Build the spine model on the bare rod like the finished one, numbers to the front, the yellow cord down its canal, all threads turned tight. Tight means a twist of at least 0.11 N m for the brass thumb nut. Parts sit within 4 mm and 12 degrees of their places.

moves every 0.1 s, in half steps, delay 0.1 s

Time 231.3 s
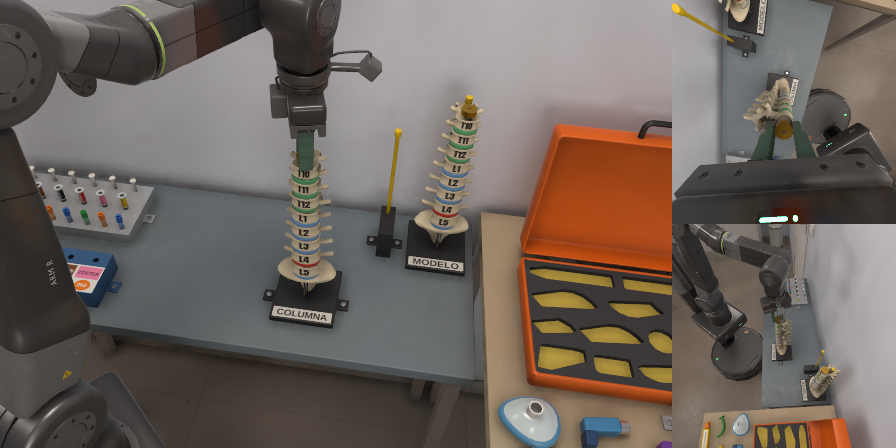C547 R490640414500600500502500400024e428559349

R498500499500610500500
R498500499500586500500
R498498499500540500500
R500498500500510500500
hold
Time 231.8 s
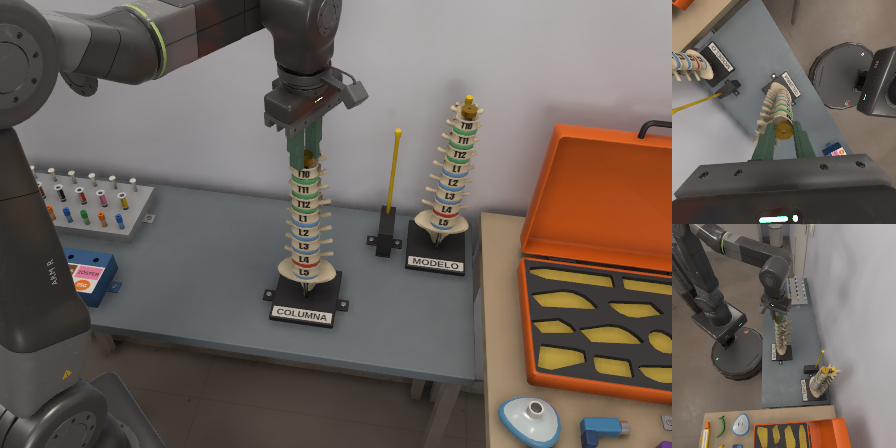C547 R490640414500600499437499422024e428559349

R500498500501500498504
hold
hold
R500498500500498500512
hold
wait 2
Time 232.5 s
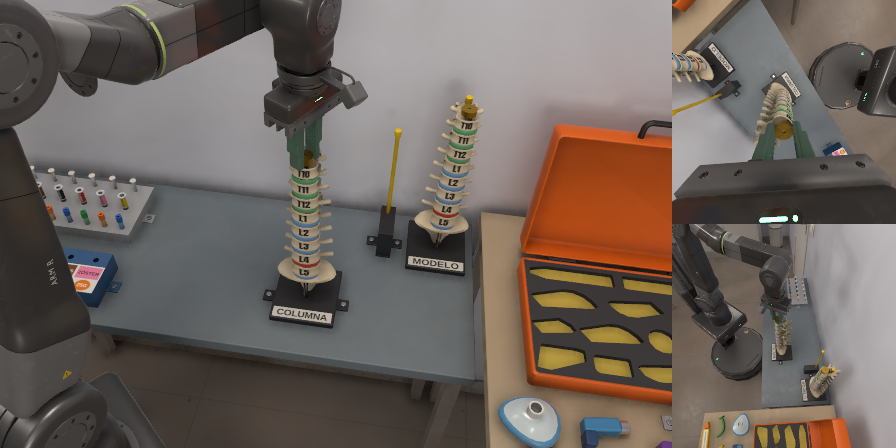C547 R490640414500600499437499423024e428559349

hold
hold
R498490496
R498472496
R501462498501490498500
R503464502499474494500
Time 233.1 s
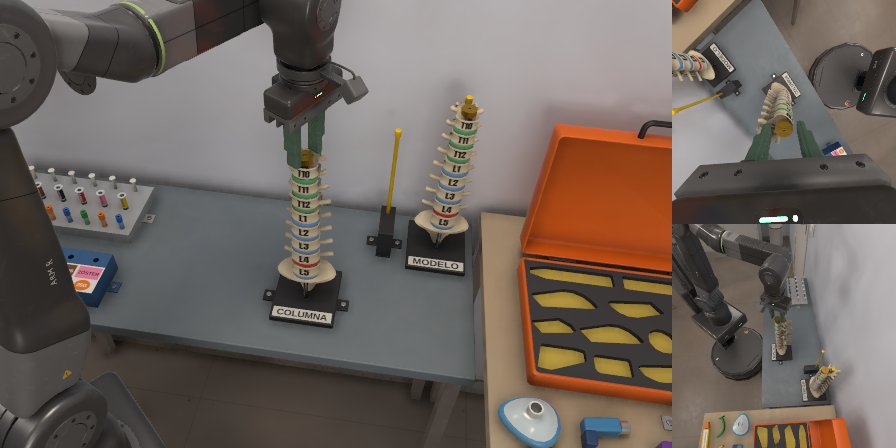C547 R490637414500600499437500422036e427559348

R505472504499462492500
R506484502500454490500
R508494503503450490500
R510498507503450490500
R515502514503452490500
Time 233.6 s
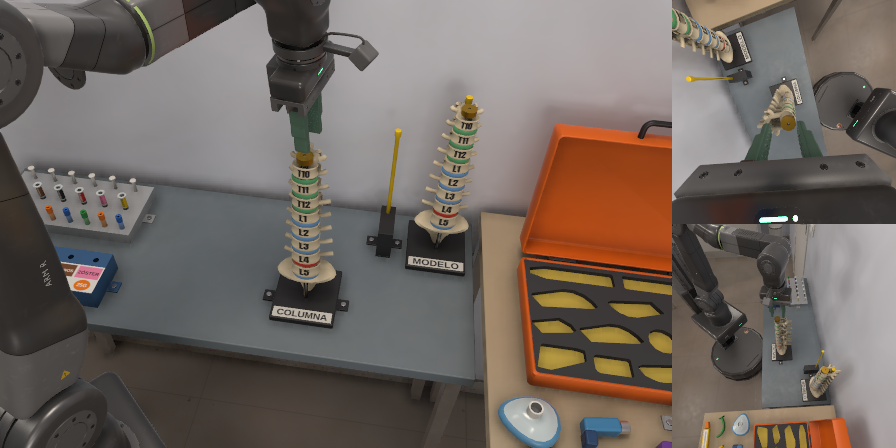C547 R491632415508600502469504405036e425558346

R520504520503452490500
R528506529502450491500
R535508537503450490500
R542512547503452490500
R549516555501452488500
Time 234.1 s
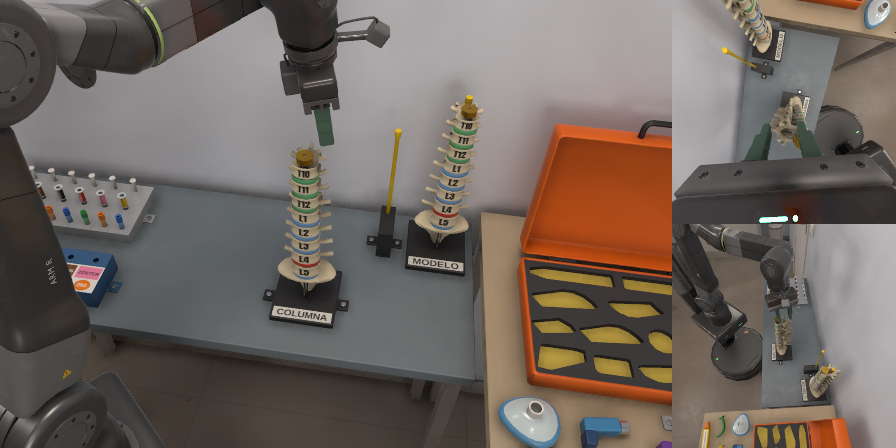C547 R498633422514599509517507402036e428559350

R555520560503452490500
R558524562503452490500
R559526561503450490500
R558530562503450490500
R558530560506452489500
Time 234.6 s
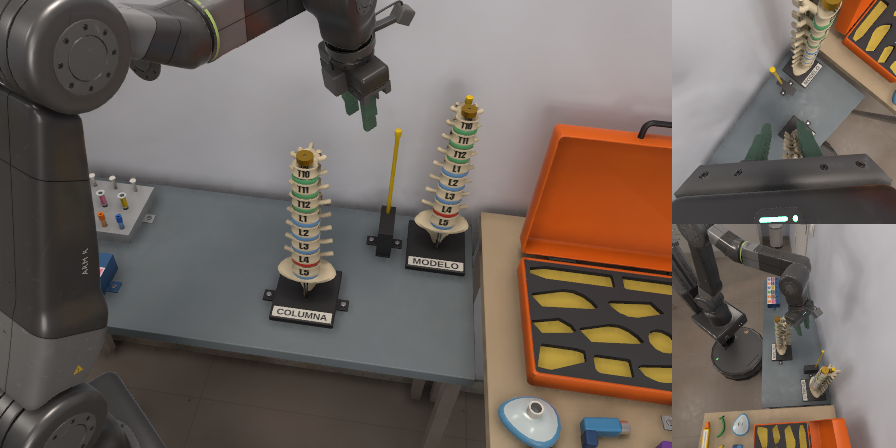C547 R513639439517597519561505421036e439566364

R555530557505454491500
R548528549505460491500
R540526540503466492500
R530518530502474494500
R520512520504482495500
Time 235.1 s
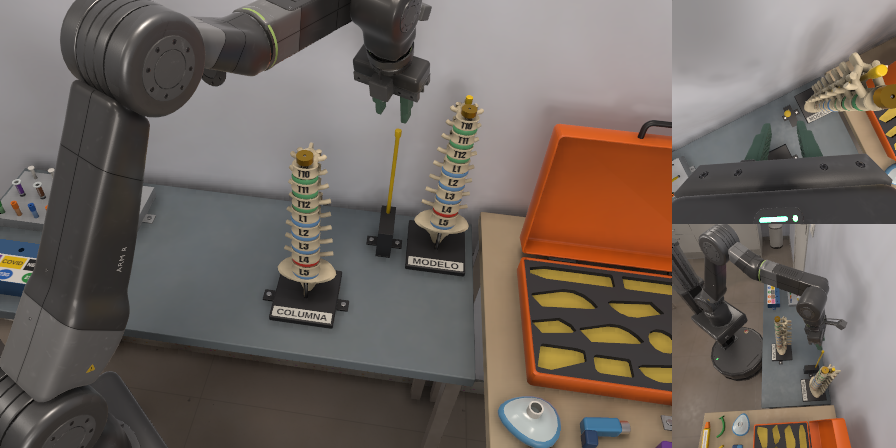C547 R527648455515595529587501451036e451576376

R511506511502490497500
R505500504501496498500
hold
hold
hold
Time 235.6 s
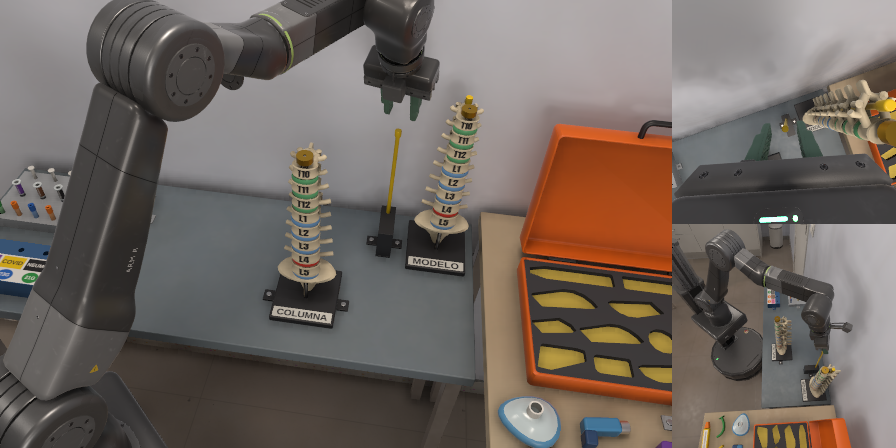C547 R531650458514594531592500460036e454578379

hold
R498518493
R496538489
R496544492
R498538496
R498526499
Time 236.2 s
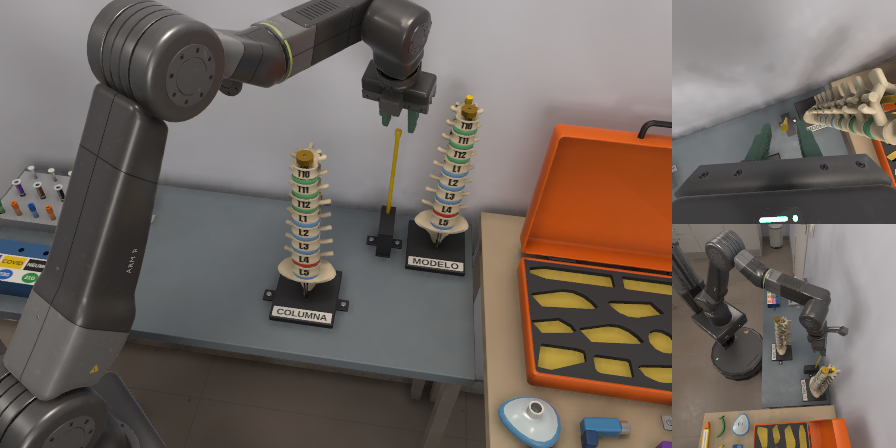C547 R530657457514594531591500460036e454579379

R498512499
hold
hold
R500498497500500500473
hold
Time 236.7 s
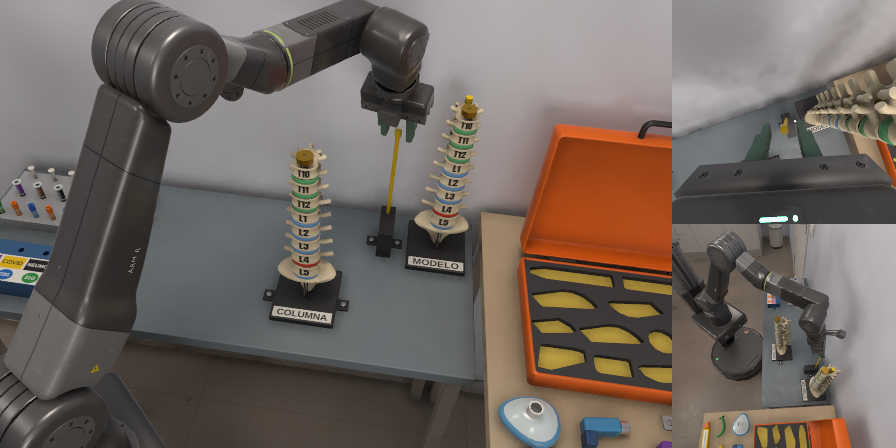C547 R530661457514594531592500460036e455579380

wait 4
R498498499500500500497
hold
hold
R500476497
R500450497
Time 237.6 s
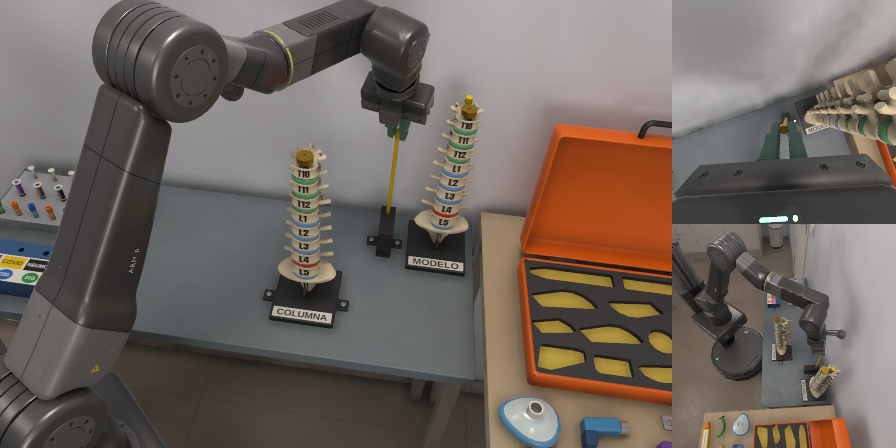C547 R530661457514594531591500460011e455579380

R500420497
R497402498
R489394491
R479396484500498500500
R470400474500496500500
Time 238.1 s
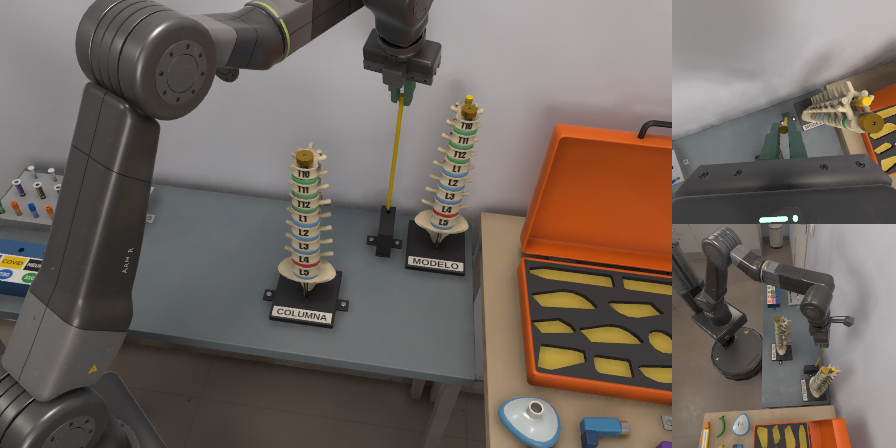C547 R529639456514594531592500460011e452576376

R460406467501496498500
R452410461501496498500
R447412457500496500500
R449414458501494498500
R452414458502492497500
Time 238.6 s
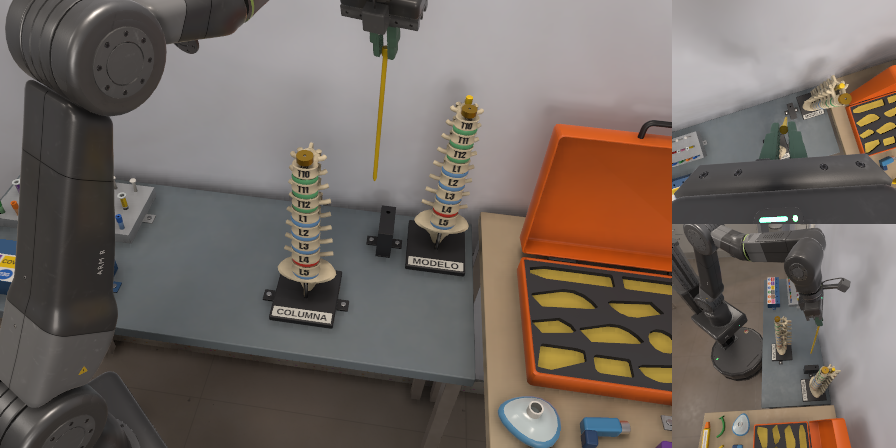C547 R518613447514594532593499463011e442567366

R453412456502492497500
R453410456504490495500
R454412455504488495500
R455412453504488495500
R454418452501488498500
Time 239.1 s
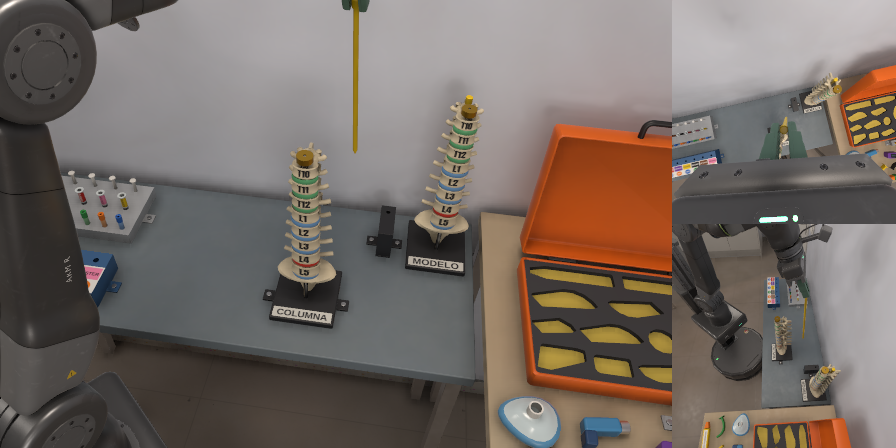C547 R505589435514592536596496472011e432561353

R451428452499488502500
R456444456496488505500
R461460462494490508500
R471474472494492508500
R482484481495494506500
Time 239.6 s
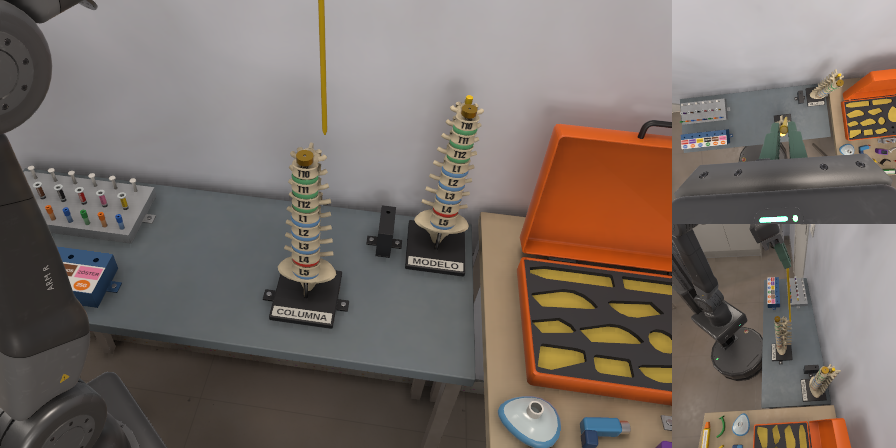C547 R493571423508593536598498482011e427559346

R490494490
hold
R498498499
hold
hold
